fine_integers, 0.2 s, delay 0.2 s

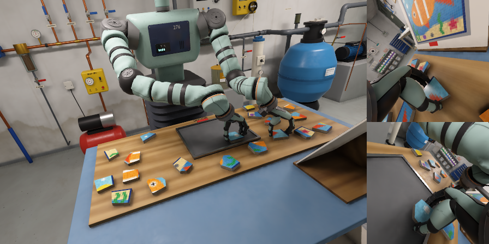R 487 94 32, 1 -1 -100, -9 100 -1, 48, tips 13 7 105, 18 67 105, 4 68 105. L 540 253 25, 0 -1 -100, -36 -93 1, 43, tips 13 -8 105, 18 -64 105, 3 -62 105. Base. Camera 999 -242 434, -85 24 -48, 33 94 -10
48672,9353,3226,-1350,31294,-179,4794,1309,709,10475,1771,6679,10518,351,6846,10531,53989,25283,2514,30829,-5658,-11,4271,1272,-757,10471,1772,-6410,10504,344,-6167,10514,0,0,0

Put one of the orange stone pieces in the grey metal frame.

48683,9148,4939,-1352,31293,-183,6153,1314,56,10476,1774,7576,10519,350,7640,10530,54009,25294,3009,30840,-5663,-16,2773,1283,-1304,10458,1761,-6094,10453,350,-5951,10457,-5,-9,0
